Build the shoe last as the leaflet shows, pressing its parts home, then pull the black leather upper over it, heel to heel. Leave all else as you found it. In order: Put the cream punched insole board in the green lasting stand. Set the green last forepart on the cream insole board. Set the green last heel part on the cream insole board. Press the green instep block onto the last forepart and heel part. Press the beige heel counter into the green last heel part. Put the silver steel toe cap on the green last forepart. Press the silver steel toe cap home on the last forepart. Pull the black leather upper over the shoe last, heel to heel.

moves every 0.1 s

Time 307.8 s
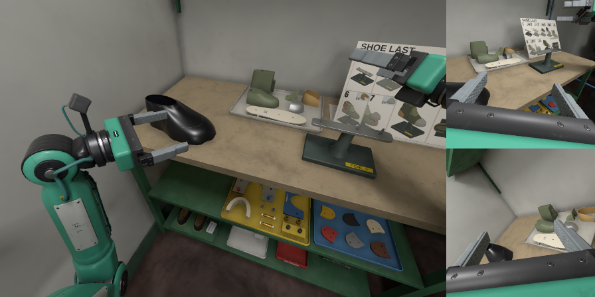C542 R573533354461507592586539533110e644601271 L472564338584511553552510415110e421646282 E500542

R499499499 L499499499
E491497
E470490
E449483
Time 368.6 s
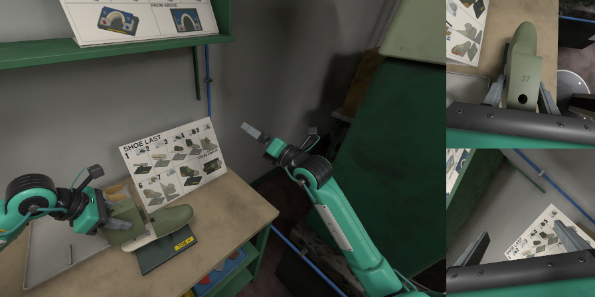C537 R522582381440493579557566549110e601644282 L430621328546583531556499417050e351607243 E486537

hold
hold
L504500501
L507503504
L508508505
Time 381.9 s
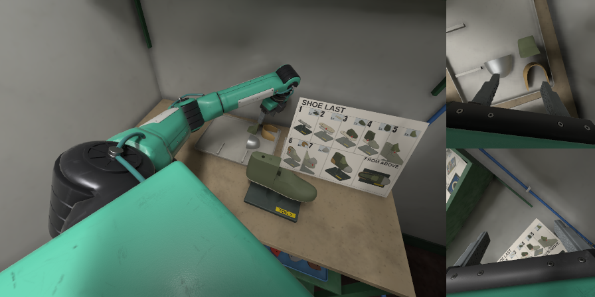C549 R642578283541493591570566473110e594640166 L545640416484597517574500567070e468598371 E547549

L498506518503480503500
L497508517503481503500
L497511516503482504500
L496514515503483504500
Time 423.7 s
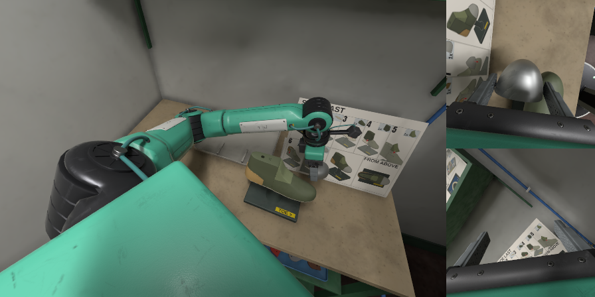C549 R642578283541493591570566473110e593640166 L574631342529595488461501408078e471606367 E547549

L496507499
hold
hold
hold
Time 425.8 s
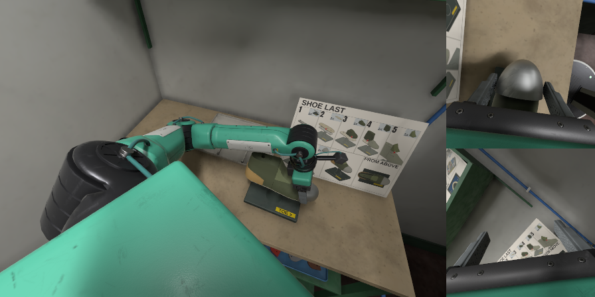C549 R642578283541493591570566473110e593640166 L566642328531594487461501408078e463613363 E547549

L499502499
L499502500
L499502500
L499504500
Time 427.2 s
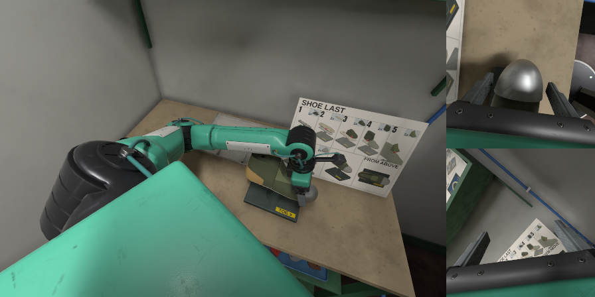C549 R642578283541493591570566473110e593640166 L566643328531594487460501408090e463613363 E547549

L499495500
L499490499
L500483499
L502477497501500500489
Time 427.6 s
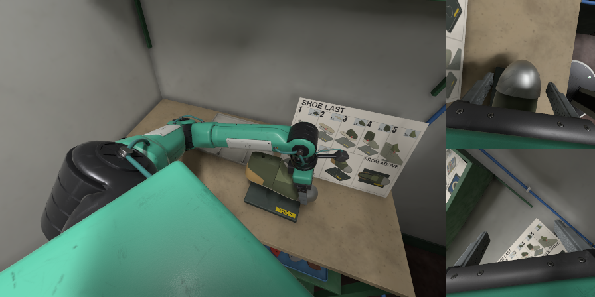C549 R642578283541493591570566473110e594640166 L566638328531594487461501408090e464612364 E547549

L506477496
L508481494500500500460
L507489495500500500460
L503496497500500500460
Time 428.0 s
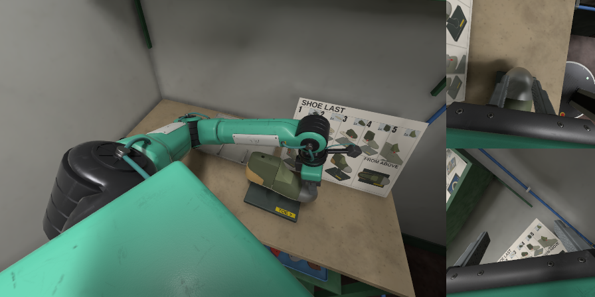C549 R642578283541493591570566473110e593640166 L569632326531594488461501408029e469610365 E547549

L500500499500500500461
L498500500
hold
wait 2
L499500499
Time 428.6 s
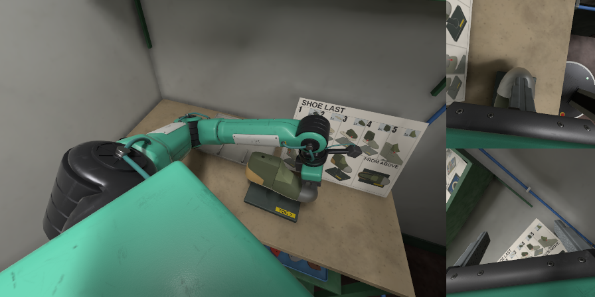C549 R642578283541493591570566473110e593640166 L569632326531594488461501408000e469610364 E547549

L499501499
L500502499
L500503499
L499503499499500500500
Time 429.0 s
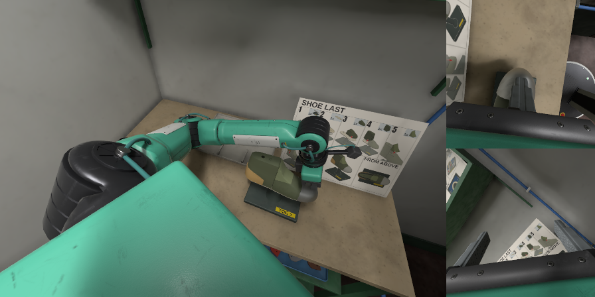C549 R642578283541493591570566473110e593640166 L569633326531594488461501408000e469610364 E547549

L499504500
L499504500
L499506500
L499508500
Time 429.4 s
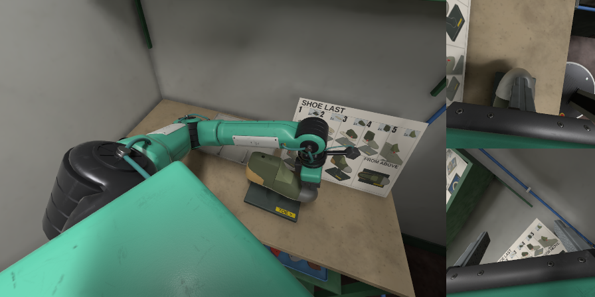C549 R642578283541493591570566473110e594640166 L569634326532594487461501408000e469611364 E547549

L499510500
L499511500
L499513500
L499515501500500501500
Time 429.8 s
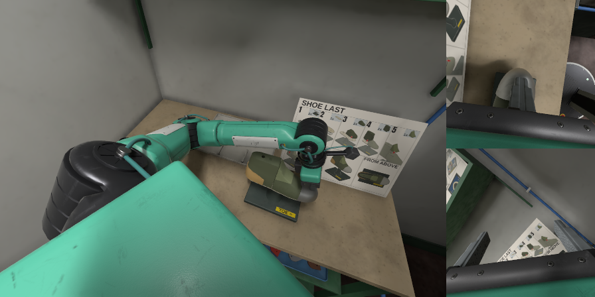C549 R643578283541493591570566473110e594640167 L570634326532594487460501408000e469611365 E547549

L499517501
R500500501 L499500501500500501500
hold
hold
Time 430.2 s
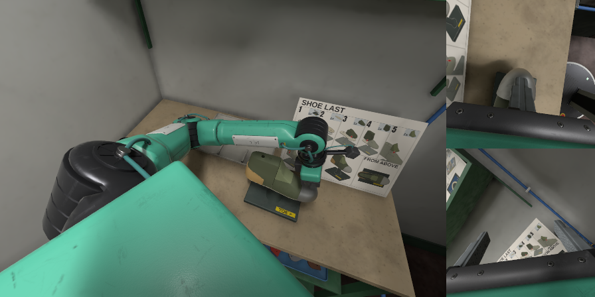C549 R643579283541493591570566473110e593640166 L569634326532594487460501408000e469611364 E547549

hold
hold
hold
L498496499
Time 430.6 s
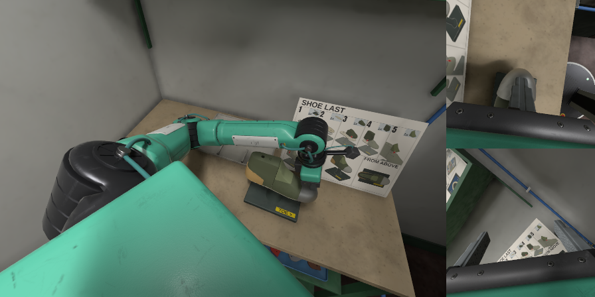C549 R642578283541493591570566473110e593640166 L569634326532594487460501408000e469611364 E547549

L498489499
L497475500
L495464501
L492457503
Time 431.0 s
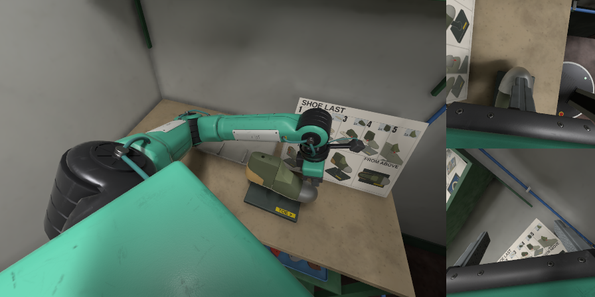C549 R642578283541493591570566473110e593640166 L568625326532594487460501408000e470607366 E547549

L489456504
L483464506500498501500
L475475507499496502500
L464486511497493503500
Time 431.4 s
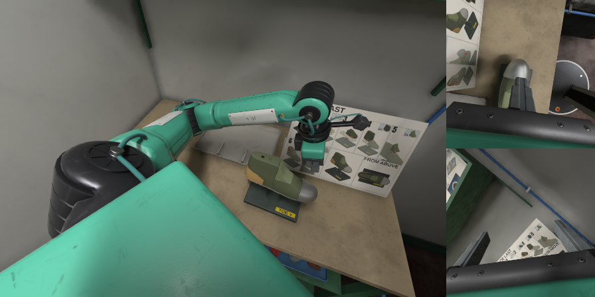C549 R642578283541493591570566473110e593640166 L561611329531594488463500407000e468600370 E547549

L454491514496490504510
L447494516496488505506
L445495517496487505506
L445496517495486505500
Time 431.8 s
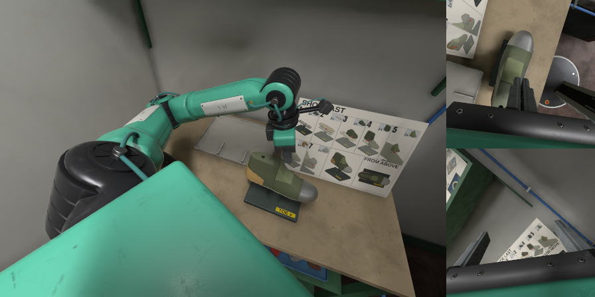C549 R642578283541493591570566473110e594640166 L542608335528595487479493403008e448596372 E547549

L445497517495486505507
L445499516495487504500
L445501516494487504506
L446503516494486504500
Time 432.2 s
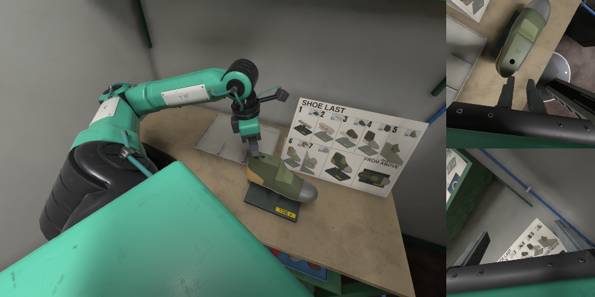C549 R642578283541493591570566473110e594640166 L519607342525596485499485401021e419584368 E547549

L447503516494486503505
L451503514495488503500
L455503513495489502500
L456504513495489502505e467413462
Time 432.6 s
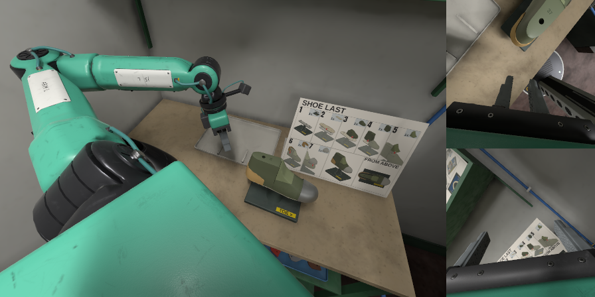C549 R643578283541493591570566473110e594640166 L499609349525595482517477404026e393551355 E547549

L452505515494487502500e474421457
L447506516494486501504e479436454
L446507516494486501500
L446507516494486501506
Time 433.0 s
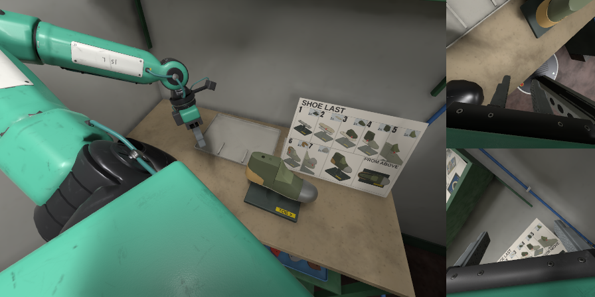C549 R643578283541493591570566473110e594640166 L478612356527594479535470412035e383523337 E547549

L447508516494486501500
L448509516494486500505
L448510516494486500500
L448510516494486500506
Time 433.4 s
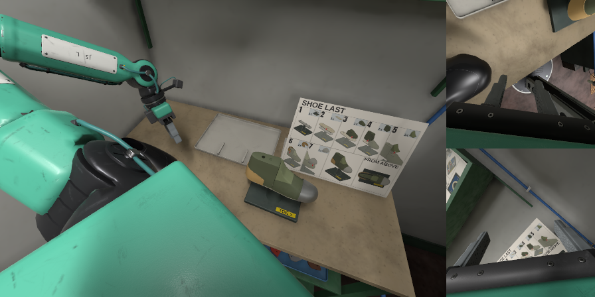C549 R643578283541493591570566473110e594640166 L456616363532592476552462424046e379515325 E547549

L448511516494486500500
L449513516494486499500
L450515516494486499500
L450516517494486498500
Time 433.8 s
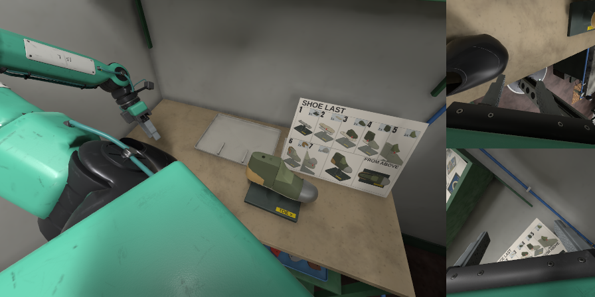C549 R643578283541493591570566473110e594640166 L435622370539589475566455440052e376516320 E547549

L450518516494487498500e493515500
L453520515495487498503e494518504
L457523514495487498500e495519507
L466524510496489498500
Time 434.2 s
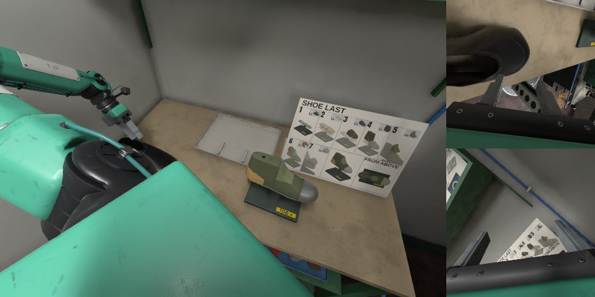C549 R643578283541493591570566473110e594640166 L415631377547585476574447458055e374523321 E547549

L481522505498493499500
L493515500499496500500
hold
L500500498
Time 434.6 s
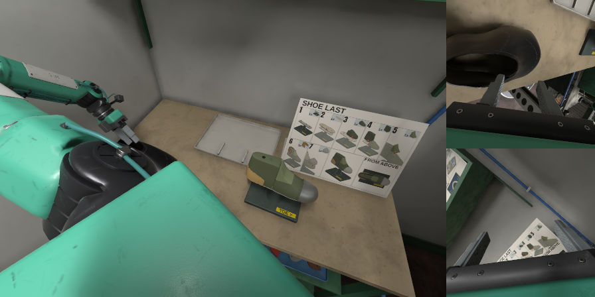C549 R643578283541493591570566473110e594640166 L410638378550584477576445465055e374528323 E547549

hold
hold
L502504500500500501491
L506510499
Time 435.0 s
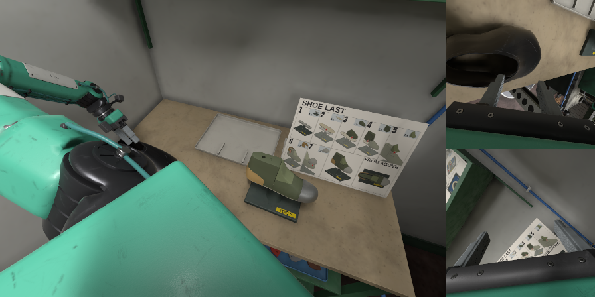C549 R643578283541493591570566473110e594640166 L410638379549584477576446464055e374528324 E547549

L510517498499499501500
L513522496
L514525494499499500500
L514524493
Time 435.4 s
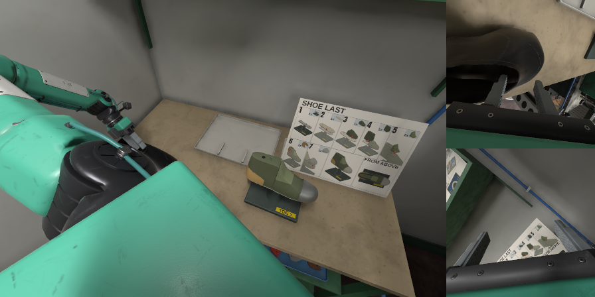C549 R643578283541493591570566473110e594640166 L415647378549584476577446466046e375532329 E547549

L511519494
L508513494
L505507496
L503503497
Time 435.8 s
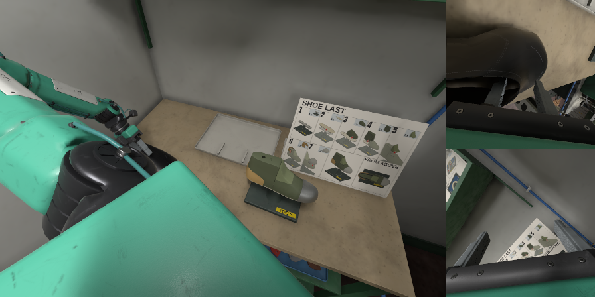C549 R643578283541493591570566473110e594640166 L419654376549584476577446466046e376535332 E547549

hold
hold
L500499499500500500460
L500499499500500500460
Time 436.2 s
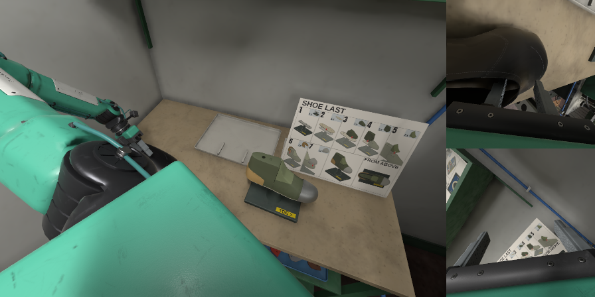C549 R643578283541493591570566473110e594640166 L419654376549584477577446466040e377535333 E547549

L500499499500500500460
hold
hold
hold
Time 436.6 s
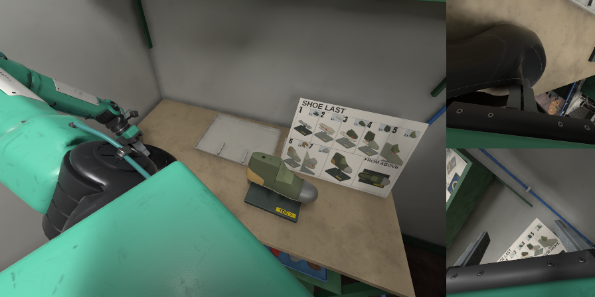C549 R643578283541493591570566473110e594640166 L419654376549584476577446466002e377535333 E547549

hold
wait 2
L500495499
L500489498
L500476498
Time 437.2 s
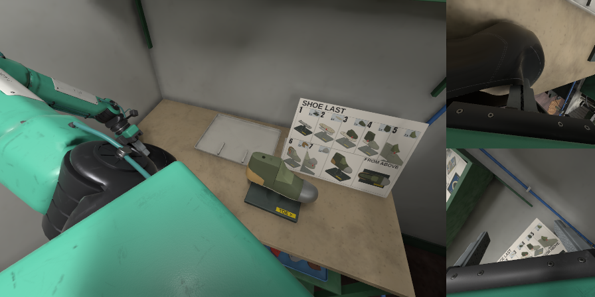C549 R643578283541493591570566473110e594640166 L419653376549584476577446466002e376534332 E547549

L502464499
L510455500e496480481
L521452502
L531453505
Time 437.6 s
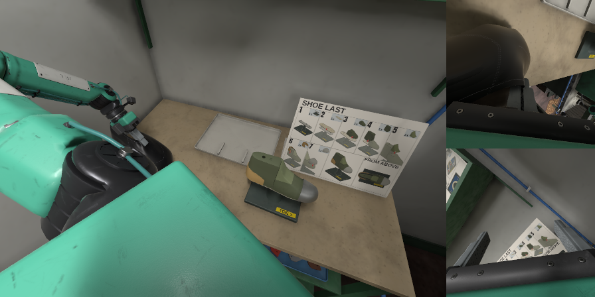C549 R643578283541493591570566473110e594640166 L423636376548584477577446466002e375525325 E547549

L536456509499500498500
L540459511
L542462512499500498500
L544464512500500498500
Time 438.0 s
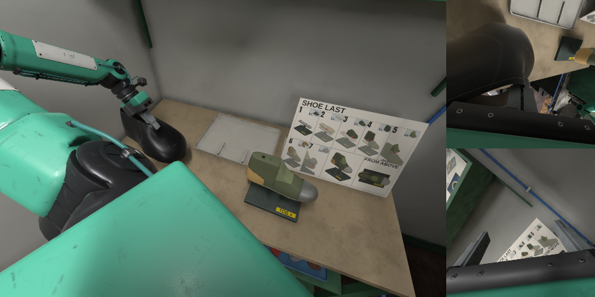C549 R643578283541493591570566473110e594640166 L439619381550583476577445467002e377521325 E547549

L545466510500500497500
L547467507500500497500
L548468504499500497500e504510514
L550471500e505511516
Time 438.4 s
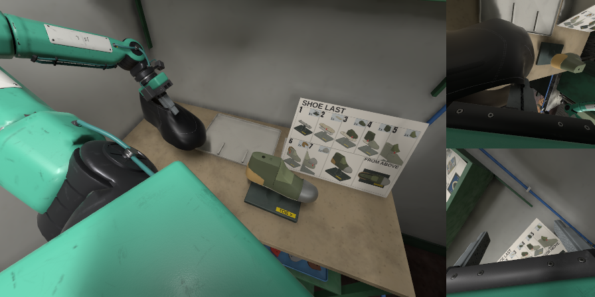C549 R643578283541493591570566473110e594640166 L459605385552582475575442467002e379523330 E547549

L551473496500500497500
L551476491500500497500
L552477488499500497500
L552479484499500497500
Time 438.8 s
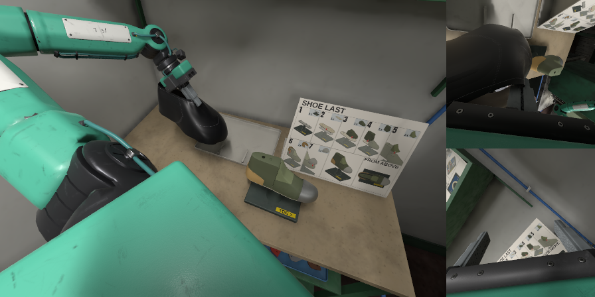C549 R643578283541493591570566473110e594640166 L480595383555580474573440468002e382527337 E547549

L552482481499500496500
L551485478
L551487475499499497500
L549490471499500497500
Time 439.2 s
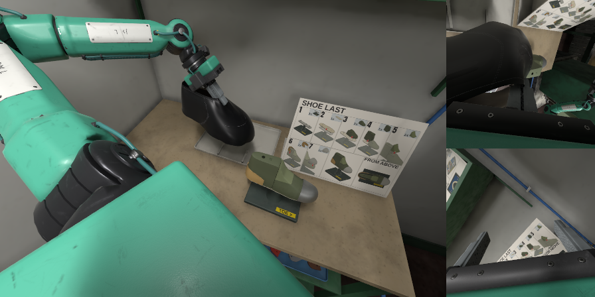C549 R643578283541493591570566473110e594640166 L502589374558577474571437469002e387536347 E547549

L548492468499500496500
L546496466
L545499464500500497500e536581531
L543501463e543578527
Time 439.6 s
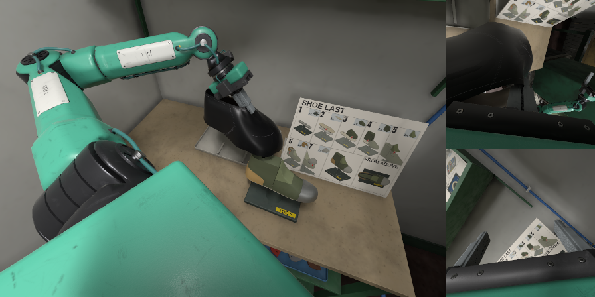C549 R643578283541493591570566473110e594640166 L521588361561575473568434469002e398562359 E547549

L542502461500500497500
L542504460
L542506459499500498500
L541506462
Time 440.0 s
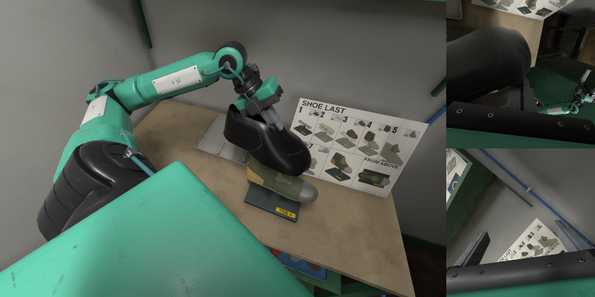C549 R643578283541493591570566473110e594641166 L539590345563573473566432470002e419585368 E547549

L537507466
L528506474
L519504483
L508502492
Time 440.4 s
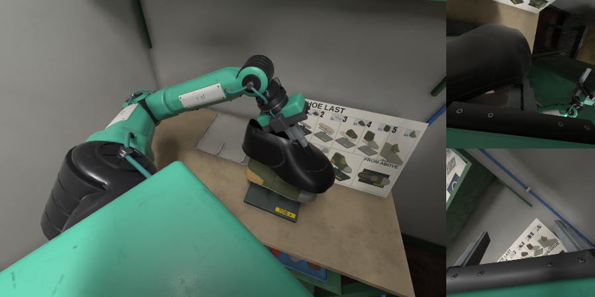C549 R642579283541493591570566473110e593640166 L551593334563573472566431470002e436594371 E547549

L502500497
L499499499
hold
hold
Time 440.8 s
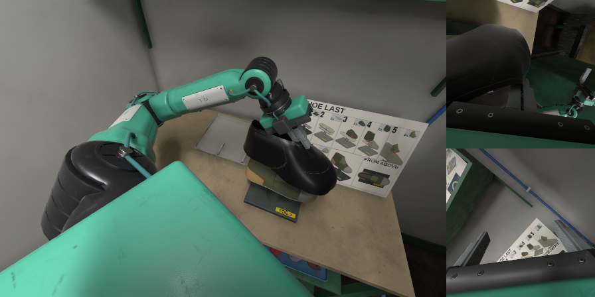C549 R642578283541493591570566473110e593640166 L552593334563573472566431470002e437595371 E547549

hold
hold
L499501500500499500500
L499505500500497500500
L498511500500496499500
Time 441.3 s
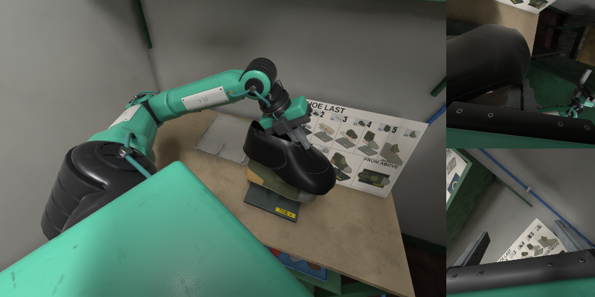C549 R642578283541493591570566473110e593640166 L552594334563573473567431471002e437595370 E547549

L498518500500497499500
L498525500500498500500
L499530500500498500500
L500533500
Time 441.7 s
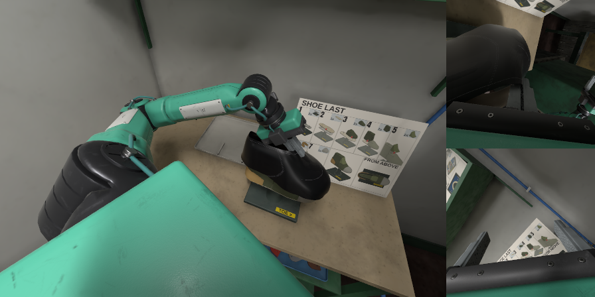C549 R642578283541493591570566473110e593640166 L552604334565572476567431474002e432598368 E547549

L500532499501499501500
L500528498
L501522498501500502500
L501515499501500502500
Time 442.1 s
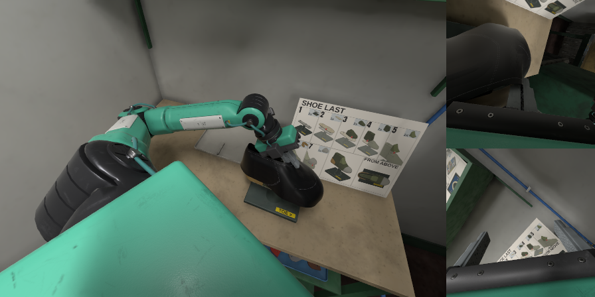C549 R642578283541493591570566473110e594640166 L552617334563574477569432474002e430602365 E547549

L500509499
hold
hold
hold
